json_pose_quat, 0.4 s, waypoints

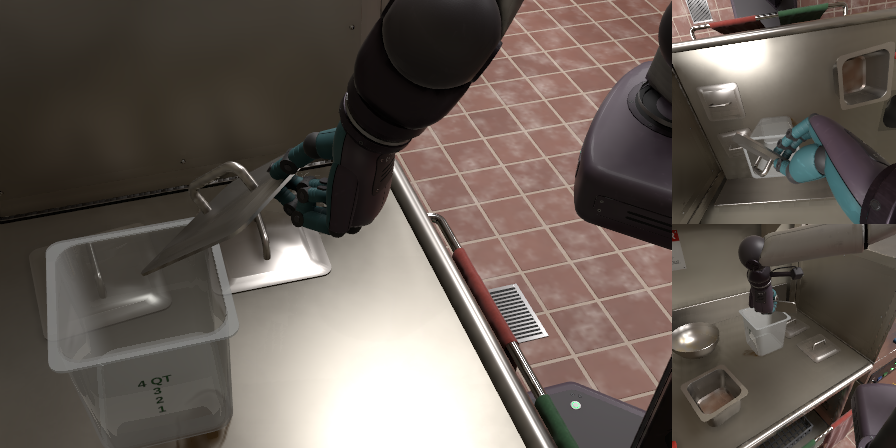R 342 466 328, 90 -1 -44, -44 2 -90, 1, tips 15 37 124, 23 53 125, 6 53 125, -10 42 57, -22 42 51. Camera 37 931 784, 36 -65 -68, -87 -48 0
{"arm": {"position": [0.342, 0.466, 0.328], "rotation": [0.375, -0.590, 0.610, -0.374], "gripper": 0.001, "thumb": [0.015, 0.037, 0.124], "index": [0.023, 0.053, 0.125], "middle": [0.006, 0.053, 0.125], "ring": [-0.010, 0.042, 0.057], "little": [-0.022, 0.042, 0.051]}}

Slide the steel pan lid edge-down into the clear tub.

{"arm": {"position": [0.339, 0.467, 0.353], "rotation": [0.256, -0.533, 0.731, -0.342], "gripper": 0.000, "thumb": [0.017, 0.057, 0.116], "index": [0.022, 0.043, 0.122], "middle": [0.005, 0.045, 0.121], "ring": [-0.010, 0.043, 0.056], "little": [-0.021, 0.042, 0.051]}}
